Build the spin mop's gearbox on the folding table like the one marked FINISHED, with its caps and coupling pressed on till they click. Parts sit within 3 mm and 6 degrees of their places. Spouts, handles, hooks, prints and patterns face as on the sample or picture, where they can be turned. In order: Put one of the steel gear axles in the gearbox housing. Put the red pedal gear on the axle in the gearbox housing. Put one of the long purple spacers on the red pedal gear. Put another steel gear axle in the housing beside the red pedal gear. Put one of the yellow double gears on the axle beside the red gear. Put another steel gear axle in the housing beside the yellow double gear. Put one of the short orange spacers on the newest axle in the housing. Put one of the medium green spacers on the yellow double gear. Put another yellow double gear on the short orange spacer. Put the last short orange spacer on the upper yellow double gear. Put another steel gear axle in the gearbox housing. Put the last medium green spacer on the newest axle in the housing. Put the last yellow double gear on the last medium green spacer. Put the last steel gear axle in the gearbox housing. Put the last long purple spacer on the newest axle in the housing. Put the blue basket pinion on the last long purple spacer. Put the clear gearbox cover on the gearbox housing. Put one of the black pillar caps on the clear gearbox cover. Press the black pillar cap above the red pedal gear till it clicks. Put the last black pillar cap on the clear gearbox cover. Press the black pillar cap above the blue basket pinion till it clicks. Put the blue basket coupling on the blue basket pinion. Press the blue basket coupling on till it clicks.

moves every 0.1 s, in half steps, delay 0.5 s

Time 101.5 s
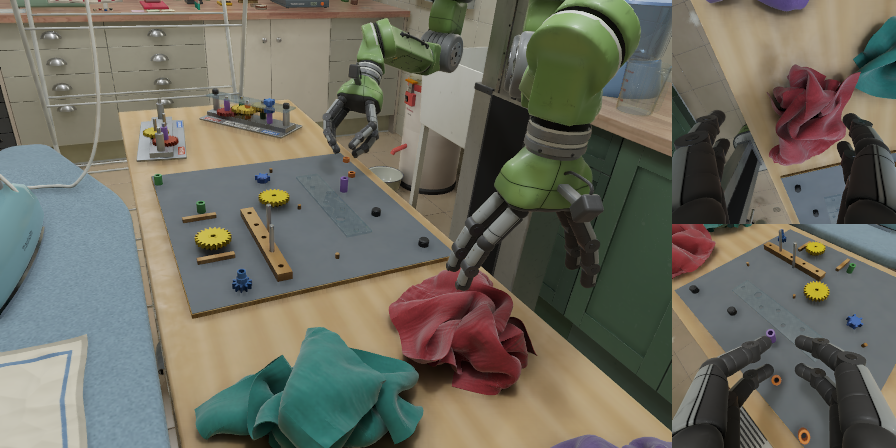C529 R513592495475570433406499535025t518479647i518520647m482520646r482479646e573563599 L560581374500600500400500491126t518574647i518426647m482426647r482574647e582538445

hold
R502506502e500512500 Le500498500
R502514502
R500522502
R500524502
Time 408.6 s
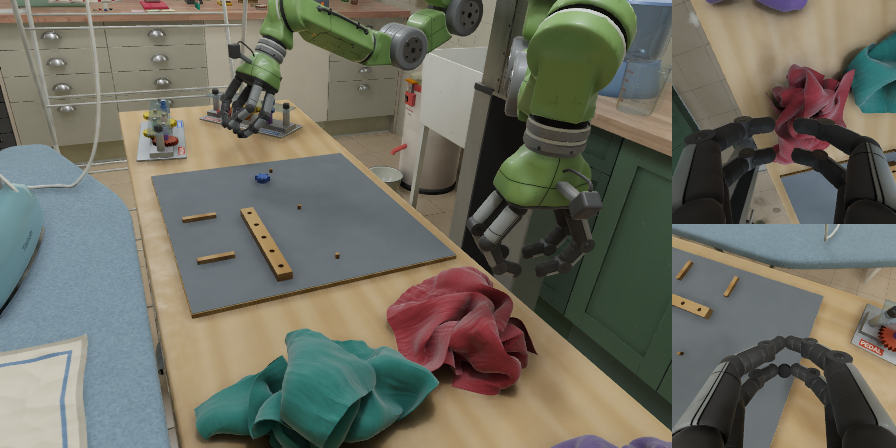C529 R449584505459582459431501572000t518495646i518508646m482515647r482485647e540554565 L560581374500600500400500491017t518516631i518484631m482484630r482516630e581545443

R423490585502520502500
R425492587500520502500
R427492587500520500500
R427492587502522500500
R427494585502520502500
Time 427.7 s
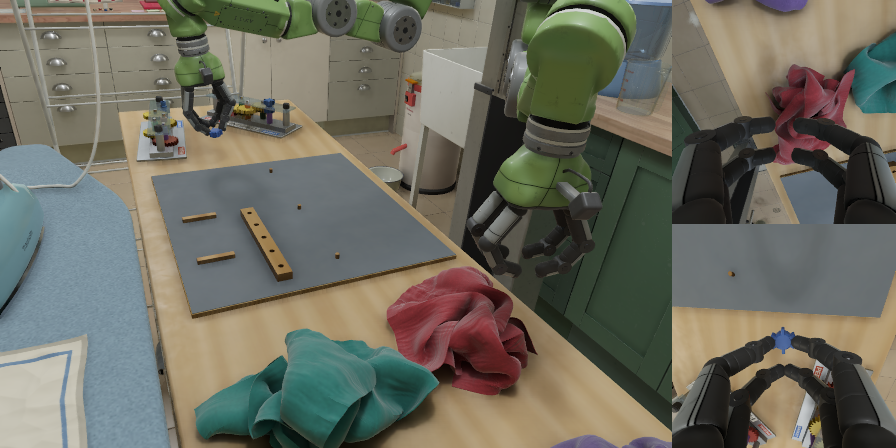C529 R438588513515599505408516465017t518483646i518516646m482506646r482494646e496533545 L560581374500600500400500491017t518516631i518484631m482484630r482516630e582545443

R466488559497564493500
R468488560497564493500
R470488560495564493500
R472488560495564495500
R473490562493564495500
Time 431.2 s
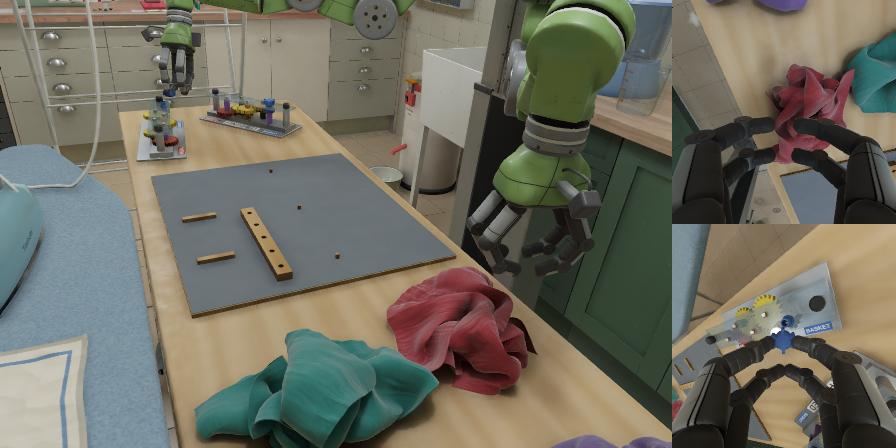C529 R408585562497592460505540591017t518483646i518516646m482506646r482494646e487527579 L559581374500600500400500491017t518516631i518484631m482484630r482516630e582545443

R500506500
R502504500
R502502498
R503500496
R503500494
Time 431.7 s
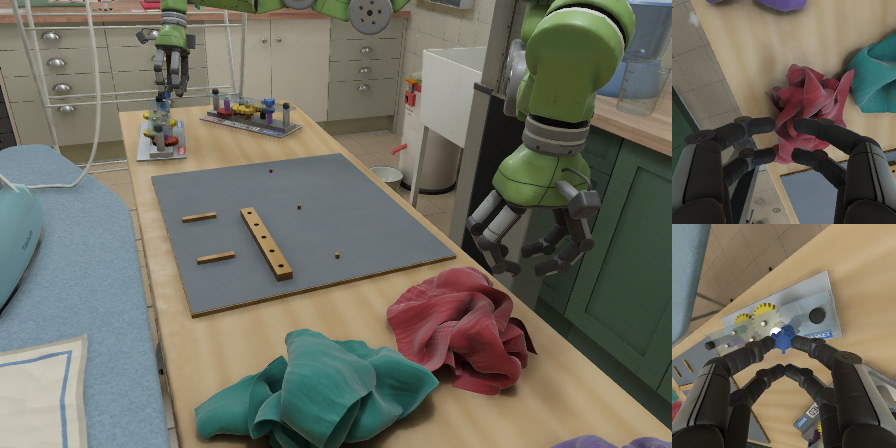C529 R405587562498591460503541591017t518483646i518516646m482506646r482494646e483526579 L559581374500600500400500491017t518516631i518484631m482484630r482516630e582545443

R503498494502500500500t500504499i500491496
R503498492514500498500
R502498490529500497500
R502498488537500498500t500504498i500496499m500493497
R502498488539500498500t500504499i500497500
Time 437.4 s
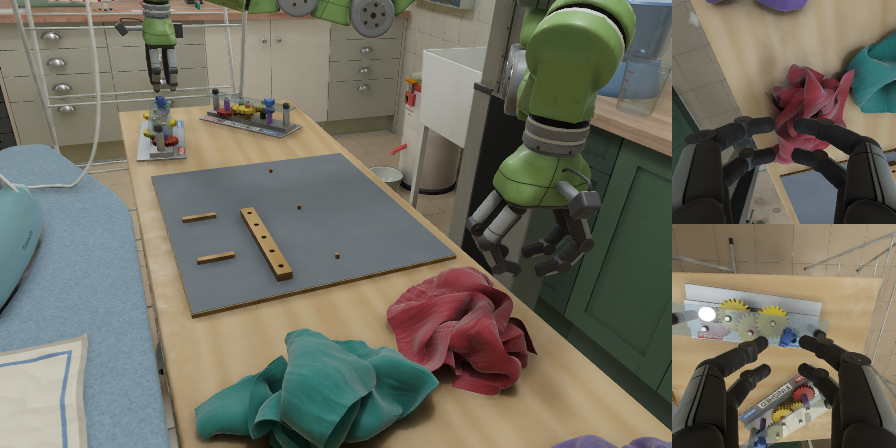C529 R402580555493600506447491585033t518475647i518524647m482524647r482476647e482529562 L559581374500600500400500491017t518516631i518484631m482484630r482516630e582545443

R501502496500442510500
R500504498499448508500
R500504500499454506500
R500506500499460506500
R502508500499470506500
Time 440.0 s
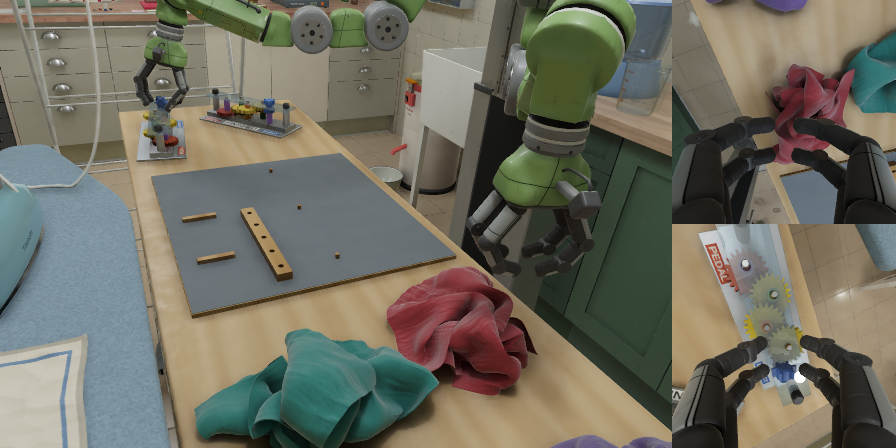C529 R400591552476597491403476497035t518474647i518526647m482525647r482474647e490548565 L559581374500600500400500491017t518516631i518484631m482484630r482516630e582545443

Rt500505500i500495500m500495500r500505500
Rt500505500i500495500m500499500r500500499
Rt500505500i500495500m500501500r500499500
Rt500505500i500495500r500499500
Rt500505500i500495500
Rt500505500i500495500
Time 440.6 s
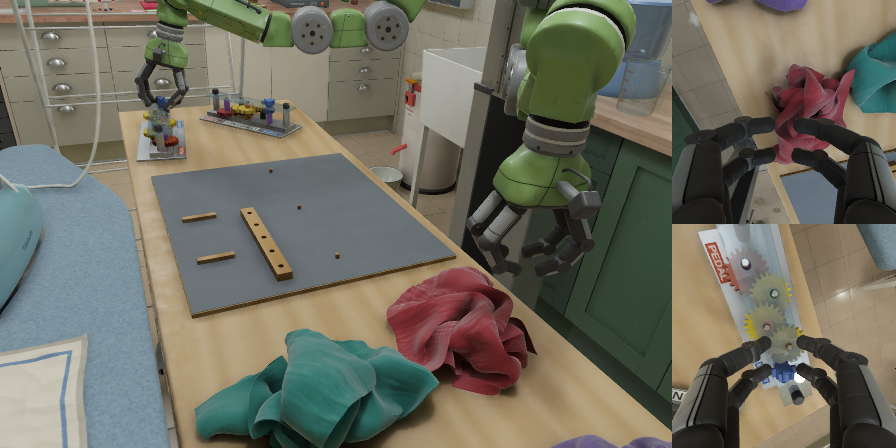C529 R400591552476597491403476496023t518481647i518520647m482520647r482478647e490548565 L560581374500600500400500491017t518516631i518484631m482484630r482516630e582545443

Rt500505500i500495500
Rt500505500i500495500
Rt500505500i500495500
Rt500505500i500495500
Rt500501500i500498500m500498500r500502500
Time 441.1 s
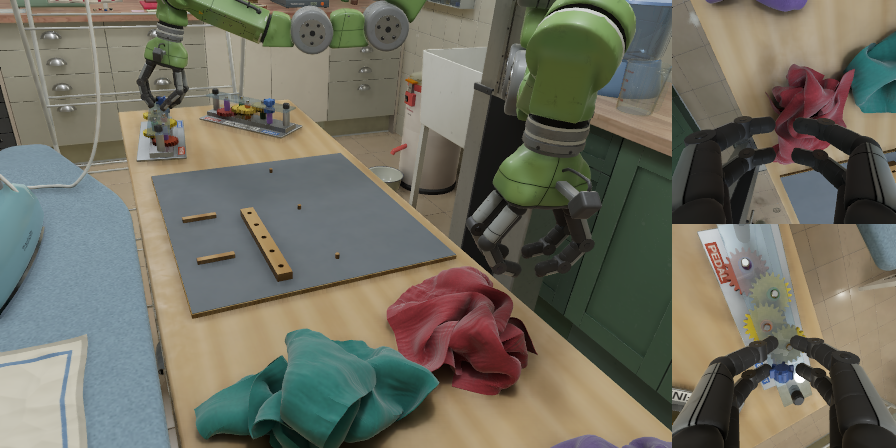C529 R400591552476597491403476496009t518488647i518513647m482521647r482477647e490548565 L559581374500600500400500491017t518516631i518484631m482484630r482516630e582545443

Rt500504498i500493497m500492498r500508498
Rt500502499i500496499m500498500r500502500
Rt500502500m500495500r500501500
Rt500503499i500495498m500496499r500505499
Rt500504498i500494497r500506498
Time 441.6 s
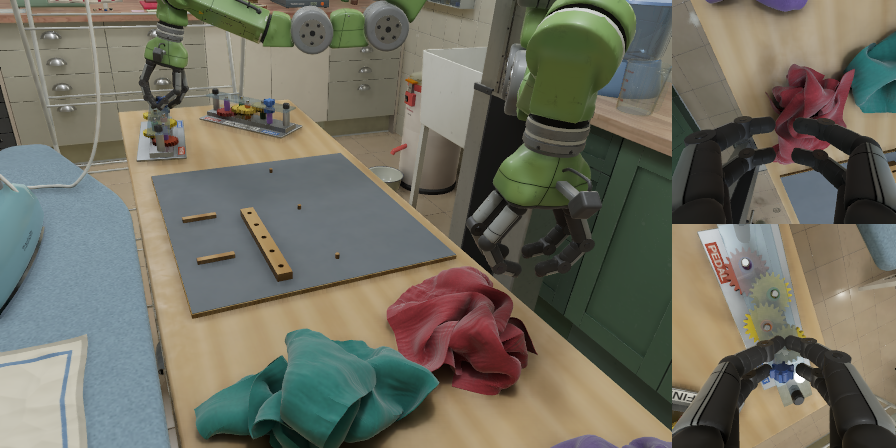C529 R400591552476597491403476496000t518494647i518508647m482521647r482478647e490548565 L559581374500600500400500491017t518516631i518484631m482484630r482516630e582545443

Rm500496498
hold
hold
R502490500e500484500
R502482500e498480500
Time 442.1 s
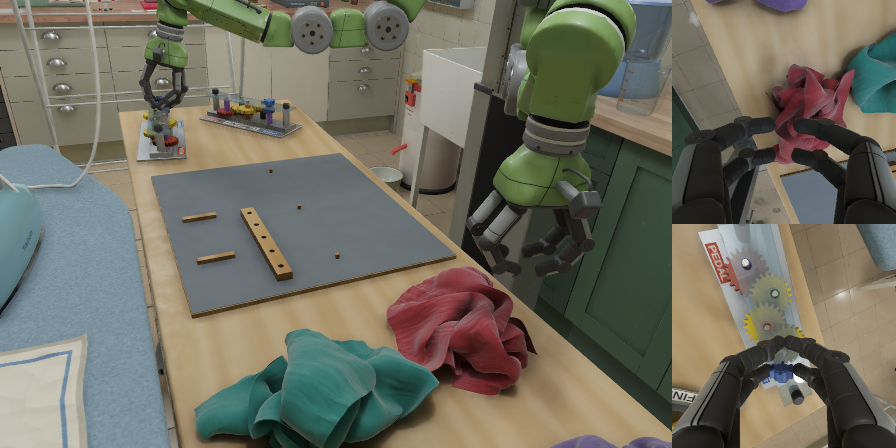C529 R400591552476597491403476496000t518495647i518507647m482518647r482479647e490548565 L559581374500600500400500491017t518516631i518484631m482484630r482516630e582545443

R502472500i500495498e496480499
R502468500e492486499
R499464492496502499500t500503498
R497470479494504497500
R496478461490506496500
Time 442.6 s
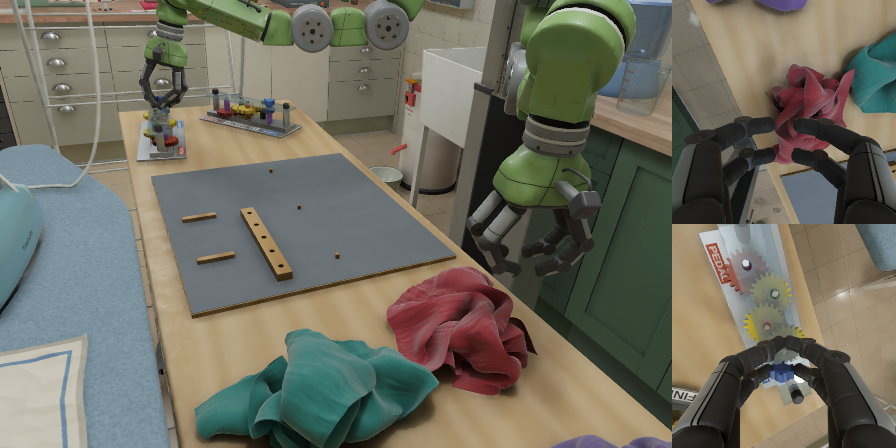C529 R400589552476597491403476496000t518495647i518507647m482517646r482481646e490545565 L559581374500600500400500491017t518516631i518484631m482484630r482516630e582544443

R493484446484510497500
R491492430478514496500t500503499
R491494419476514496500
R497500408472516495500i500496498
R502504403470518497500
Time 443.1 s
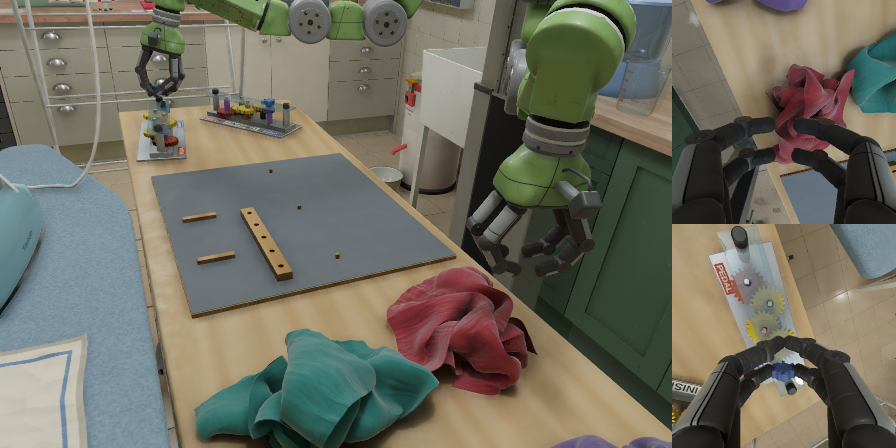C529 R400582547477597488403477500000t518494646i518507647m482517646r482481646e488541564 L559581374500600500400500491017t518516631i518484631m482484630r482516630e582544443

R510508402468520497500
R517510408466520498500
R530512418465518502500t500502498
R543516424465518502500
R557516437465518504500e567576501 Le498498498
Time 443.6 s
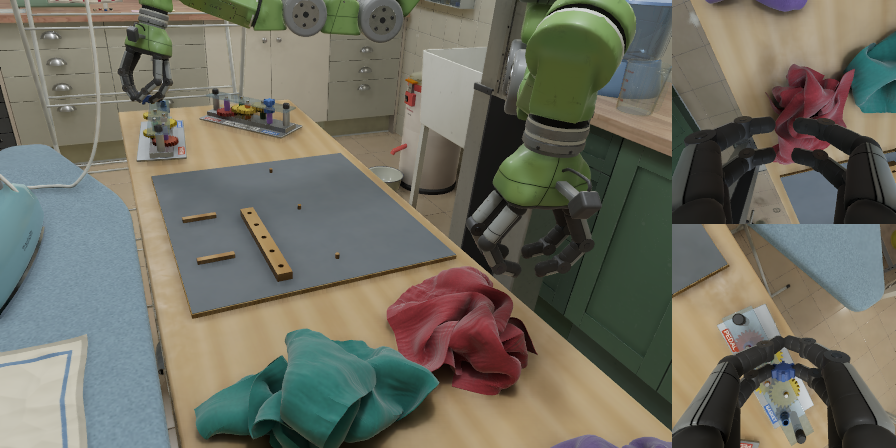C529 R398581525478593471403483518000t518494646i518507647m482517646r482481646e486538558 L559581374500600500400500491017t518516631i518484631m482484630r482516630e582544443

R568518442464518506500e582584506 Le498496498
R583524453464518506500t500503499
R594522461466516509500
R600526470468514509500
R601526478472514510500
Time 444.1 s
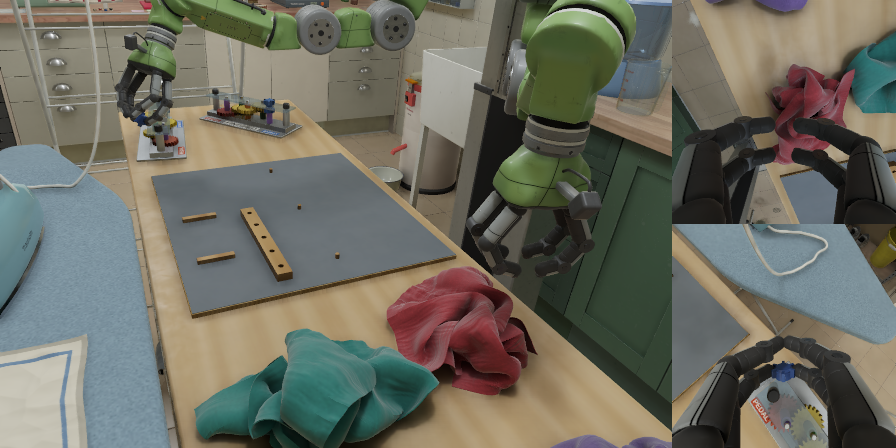C529 R406584502471581449408491538000t518494646i518507646m482517646r482481646e497550555 L560581374500600500400500491017t518516631i518484631m482484630r482516630e582544443

R594528485474512510500
R585526490478510511500
R572528492482508509500
R560526494487506508500
R545526497489504506500
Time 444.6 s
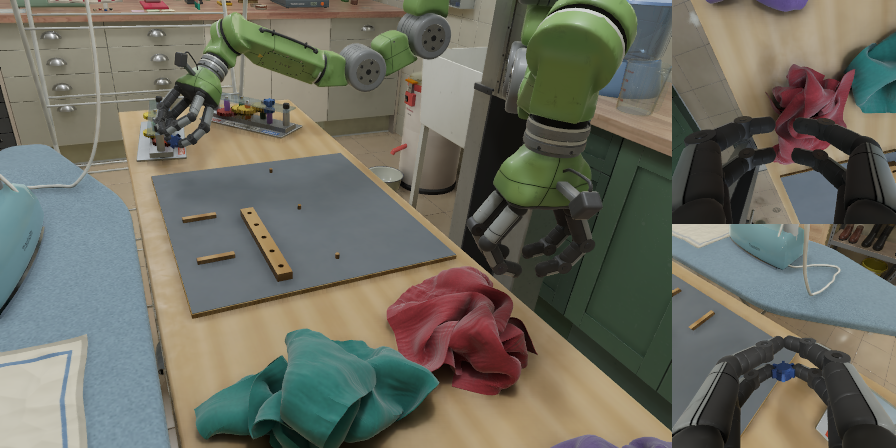C529 R429590492456561434415497553000t518494646i518507646m482517646r482481646e526570561 L560581374500600500400500491017t518516631i518484631m482484630r482516630e582544443

R533522499491504505500t500502499
R520518501
R510514502
hold
hold
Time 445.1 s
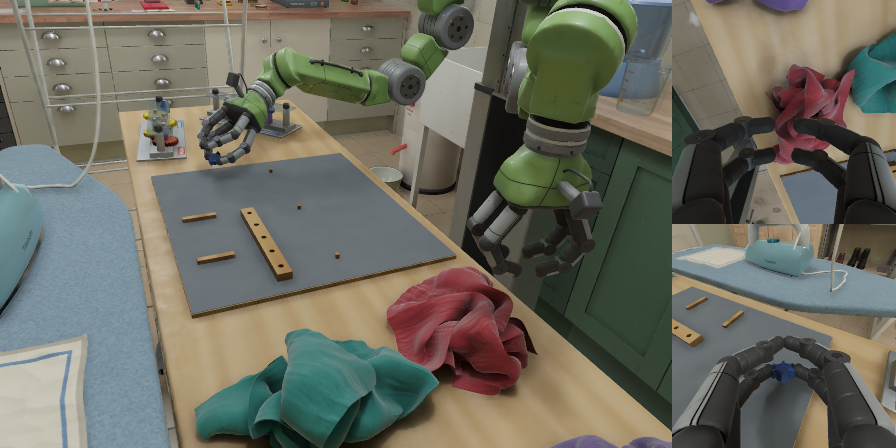C529 R446596489447547429420499560000t518494646i518507646m482517646r482481646e547577568 L560581374500600500400500491017t518516631i518484631m482484630r482516630e582544443

hold
hold
hold
R499500504
hold
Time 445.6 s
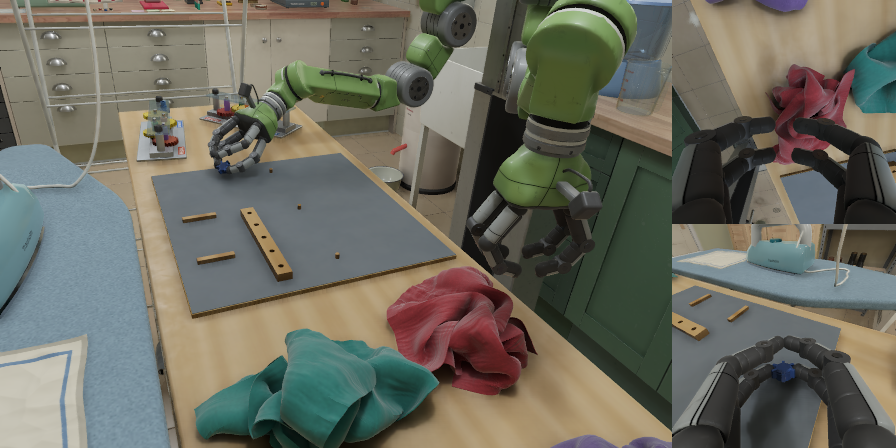C529 R449599489446545429420500561000t518494646i518507646m482517646r482481646e550578570 L560581374500600500400500491017t518516631i518484631m482484630r482516630e582544443

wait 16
R502502502
R502508502
R502510502
R502506502i500497498
R500502502t500497500i500503500m500500499r500501500
Rt500486501i500513501m500505501r500497501
Rt500480501i500519501m500508501r500494501
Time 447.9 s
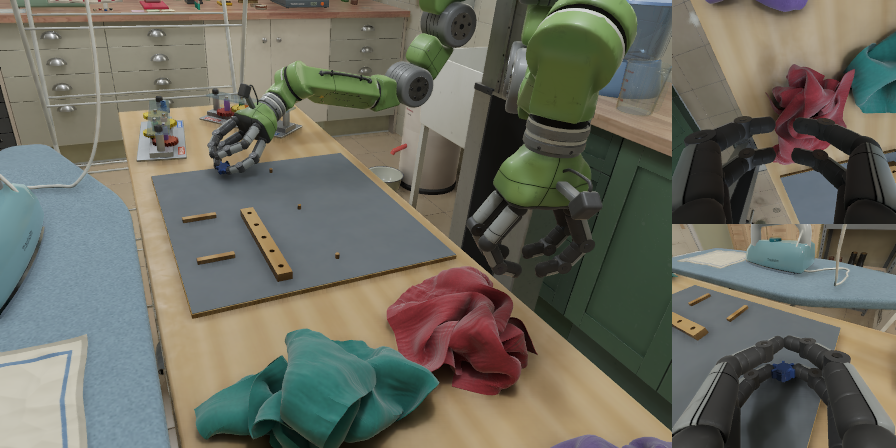C529 R449600489446546429420500561000t518494646i518507646m482517646r482481646e550578570 L560581374500600500400500491017t518516631i518484631m482484630r482516630e582544443

Ri500517500m500508501r500494500
R502498502i500510500r500496500
hold
Ri500501500
hold
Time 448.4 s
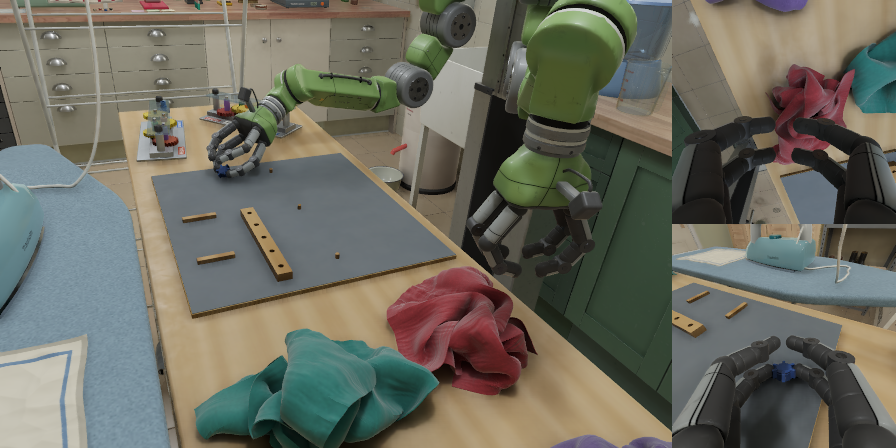C529 R449601489446546429420500560026t518478647i518520647m482522647r482477647e550578570 L560581374500600500400500491017t518516631i518484631m482484630r482516630e582544443

Rt500501500i500499500
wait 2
R502490502
R502480502
R502472502502500498500
R501474504509498493500
R503478505518498487500
R505486507528498478500
R505492507537498472500
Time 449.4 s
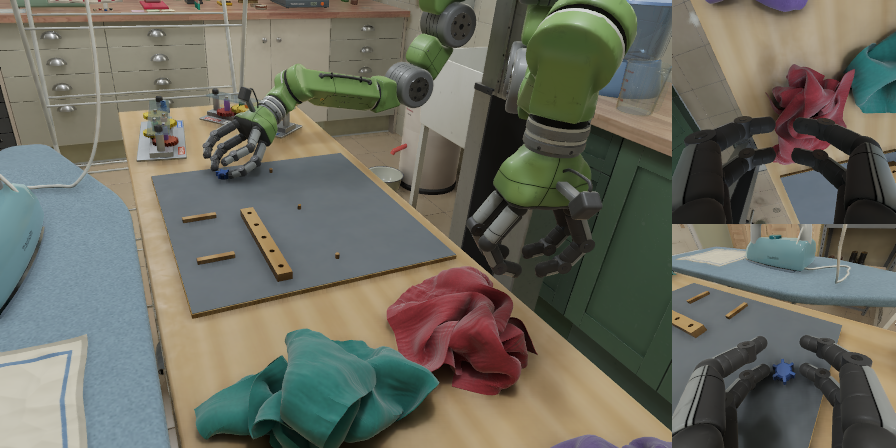C529 R449600489446545429420500561035t518474647i518526647m482526647r482475647e550578570 L560581374500600500400500491017t518516631i518484631m482484630r482516630e582544443

R505494509546496465500
R505494507551496462500
R503494507553496462500e414438435
R503494507553496464500
R503496507548496467500
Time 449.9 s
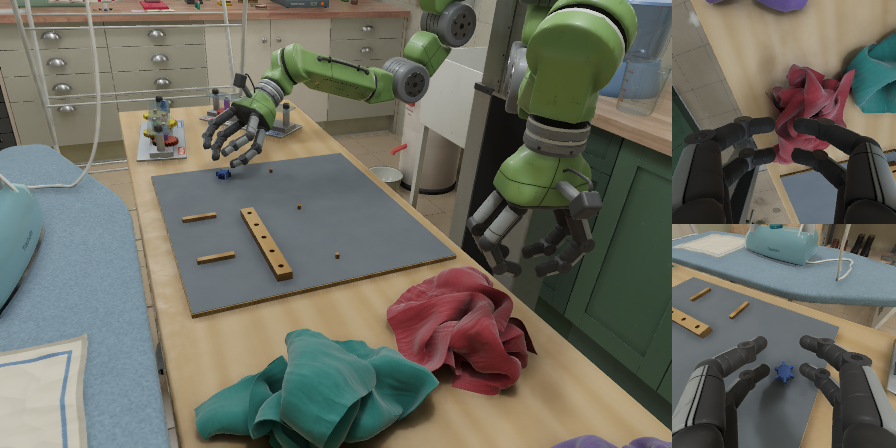C529 R450596490453562437420500559035t518474647i518526647m482526647r482475647e543573566 L560581374500600500400500491017t518516631i518484631m482484630r482516630e582544443

R503498507541498470500
R503498505536498476500
R503500505529498483500
R502502502523498486500
R502504502514498490500
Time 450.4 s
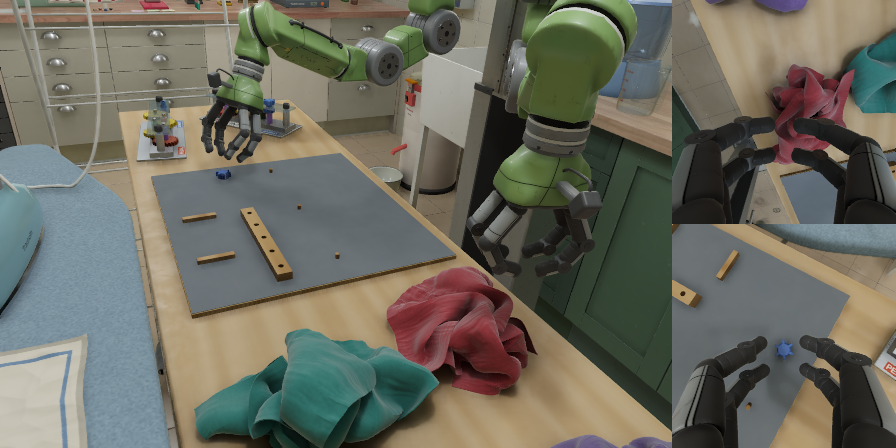C529 R451596492480594471418500557035t518474647i518526647m482526647r482475647e523557551 L559581374500600500400500491017t518516631i518484631m482484630r482516630e582544443

R502504502507498493500
hold
R502500502502500500500
hold
hold
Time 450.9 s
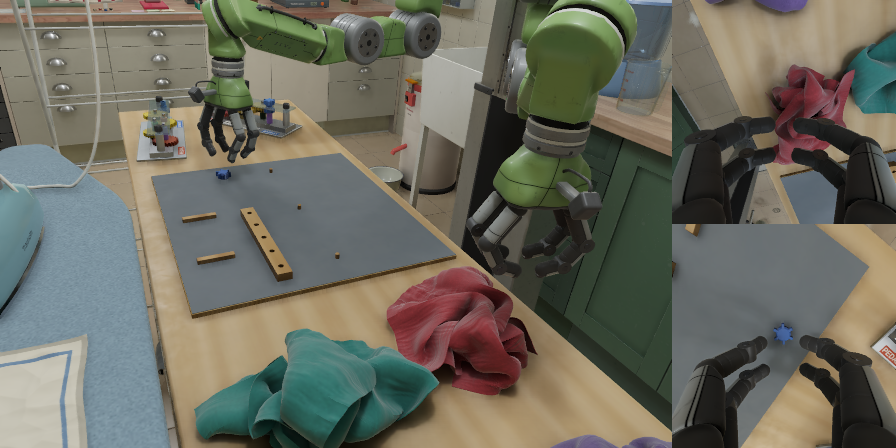C529 R452596493498600498417500556035t518474647i518526647m482526647r482475647e513546541 L560581374500600500400500491017t518516631i518484631m482484630r482516630e582544444

R500506502
R499514504
R501520504
R502524502
R502524502
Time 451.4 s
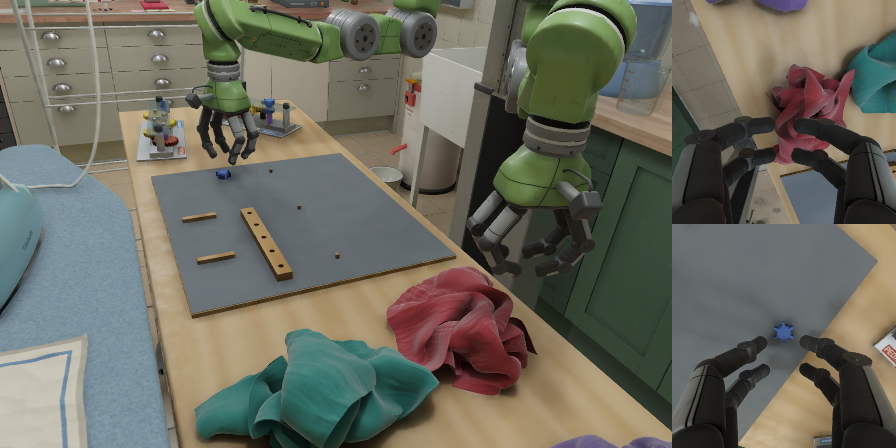C529 R452597493500600500417500555035t518474647i518526647m482526647r482475647e513545540 L560581374500600500400500491017t518516631i518484631m482484630r482516630e582544444

R502520502
R502514502
R502508502
hold
hold
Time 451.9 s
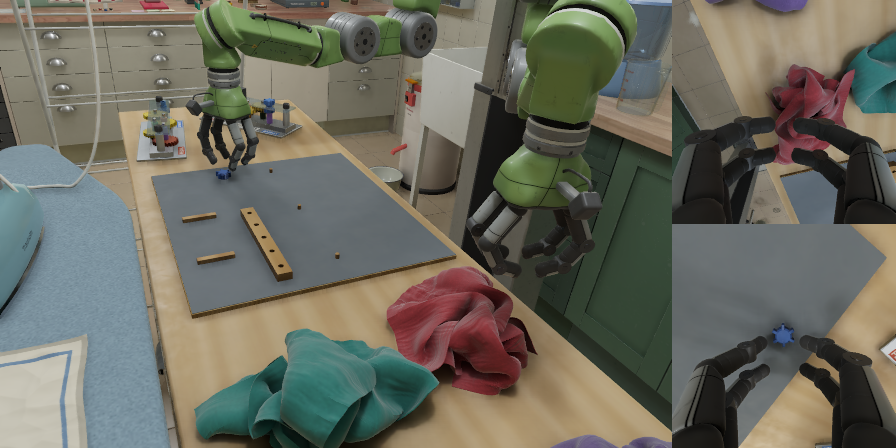C529 R452602493500600500417500555035t518474647i518526647m482526647r482475647e513548540 L560581374500600500400500491017t518516631i518484631m482484630r482516630e582544444

Rt500503500i500497500m500497500r500503500
Rt500506500i500495500m500495500r500505500
Ri500495500m500495500r500505500
Rt500506500i500495500m500495500r500505500
Rt500506500i500495500m500495500r500505500
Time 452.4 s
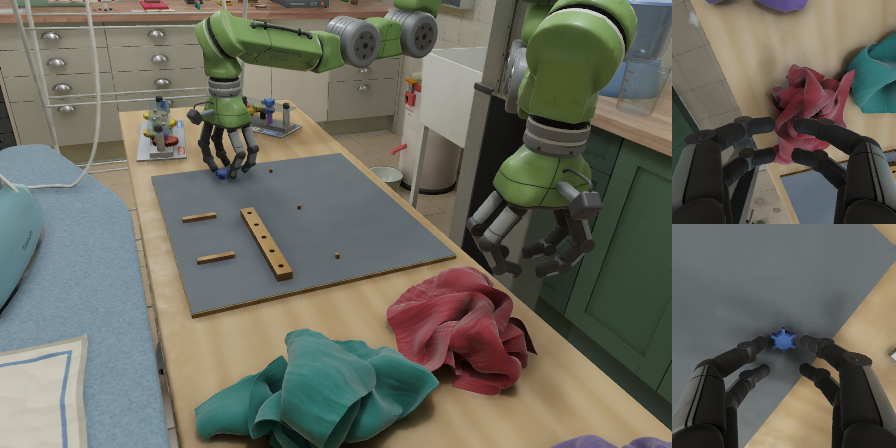C529 R452605493500600500417500555035t518474647i518525647m482526647r482475647e513549540 L560581374500600500400500491017t518516631i518484631m482484630r482516630e582544444

Rt500505500i500495500m500495500r500505500
Rt500501500i500499500m500495500r500505500
Rm500495500r500505500
Ri500500499m500495500r500505500
Rm500495500r500505500
Rm500494500r500505500
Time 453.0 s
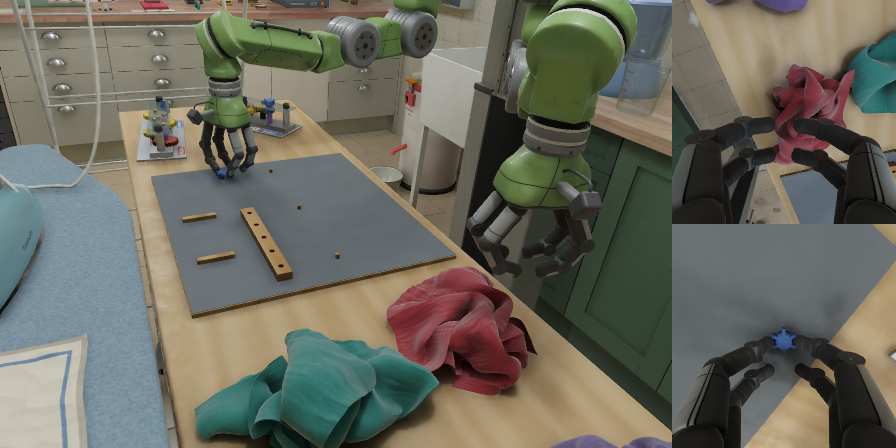C529 R452605493500600500417500555020t518483647i518519647m482519647r482482647e513549540 L560581374500600500400500491017t518516631i518484631m482484630r482516630e582544444

Rm500494500r500505500
Rm500494500r500505500
Rt500503499i500498500m500498499r500502499
Rt500506498i500493498m500494497r500506497
Rt500508497i500489496m500491495r500509495
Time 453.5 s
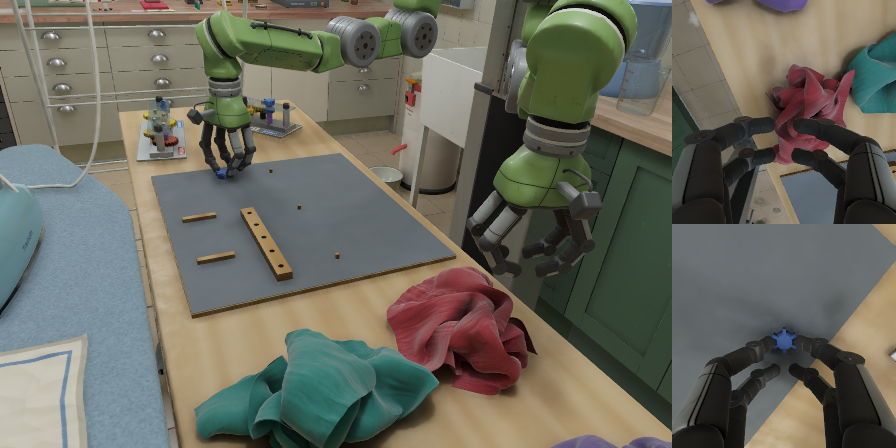C529 R452605493500600500417500555021t518483647i518520647m482512647r482489647e513549540 L560581374500600500400500491017t518516631i518484631m482484630r482516630e582544444

Rt500508497r500509496
Ri500490497
Rt500506498i500492498m500493497r500506497
hold
hold
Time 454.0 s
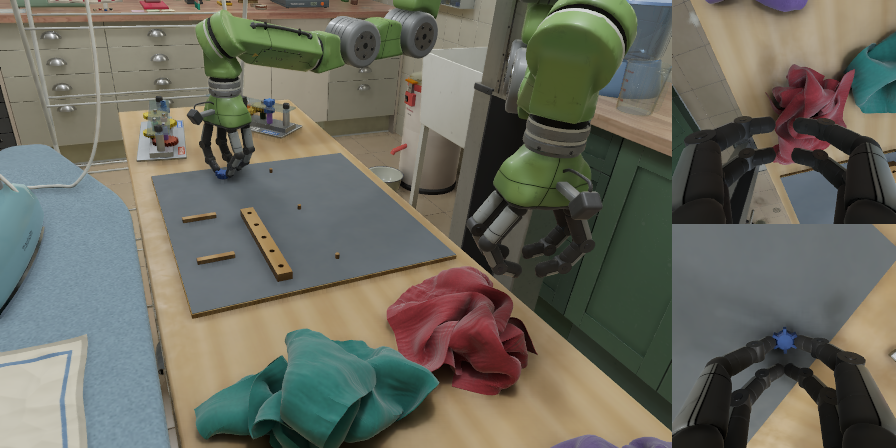C529 R452605493500600500417500555018t518485646i518519646m482506646r482494646e513549540 L560581374500600500400500491017t518516631i518484631m482484630r482516630e582544444

R500492502e496486499
R499484504e496482499
R496474510498502498500e494480501
R493468517498506498500e491486505
R483462530496514497500
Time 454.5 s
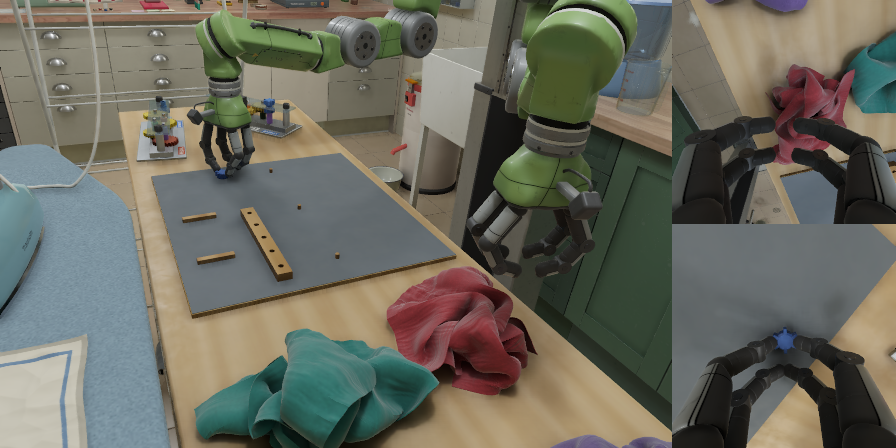C529 R452605493500600500417500555017t518485646i518518646m482506646r482494646e513549540 L560581374500600500400500491017t518516631i518484631m482484630r482516630e582544444

R474464544495518495500
R466466559493524491500
R460468568493528491500
R455468578491532490500
R452472581489534490500
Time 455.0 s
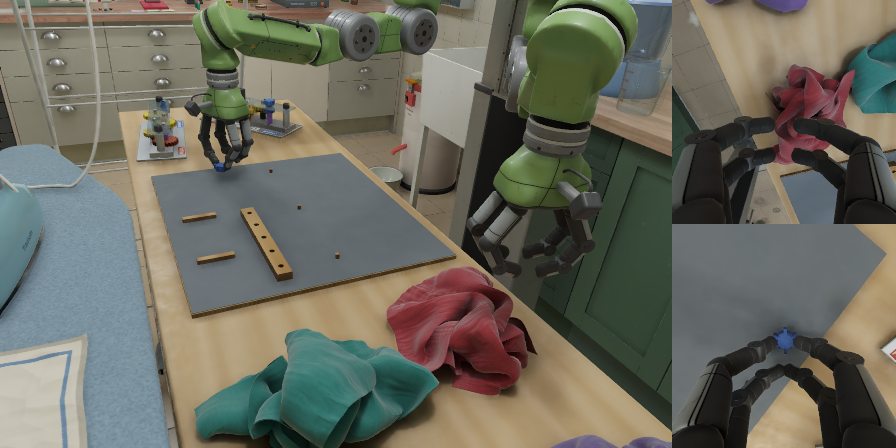C529 R451599495501600499418501557017t518485646i518518646m482506646r482494646e512545542 L560581374500600500400500491017t518516631i518484631m482484630r482516630e582543444

R449472585489534492500
R449476585489534492500
R451478585489536494500e464492543 Le498498498
R452480583489536494500e464500545 Le498496500
R452480583487536496500e466492545
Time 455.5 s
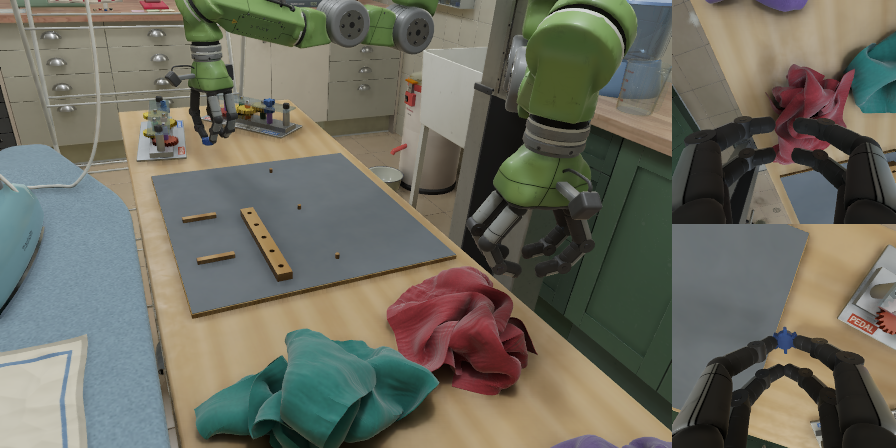C529 R439590513508599490438513577017t518485646i518518646m482506646r482494646e505538550 L560581374500600500400500491017t518516631i518484631m482484630r482516630e582543444

R452480583487534496500e466482547
R454484584488534498500
R455486578488534498500
R460490572488530498500
R463494565490526500500
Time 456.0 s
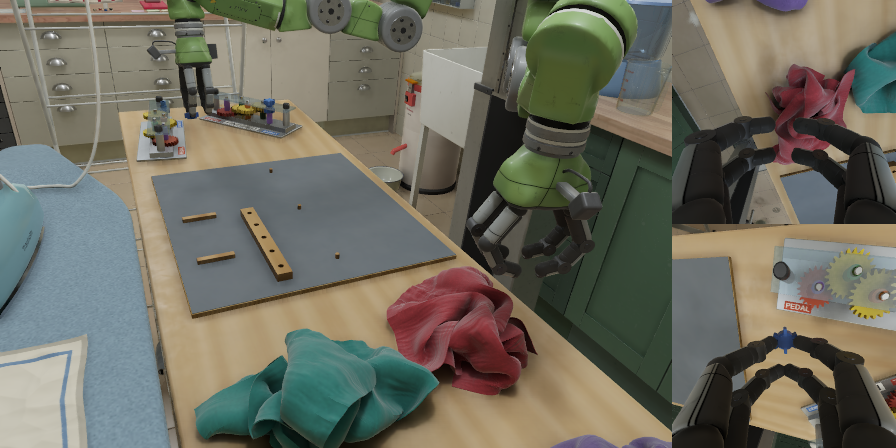C529 R427585532509597478463524590017t518485646i518518646m482506646r482494646e496534562 L560581374500600500400500491017t518516631i518484631m482484630r482516630e582543444

R469500554492524501500
R474502546492520501500
R482508536494516501500
R487512528496512501500
R493514515498508502500
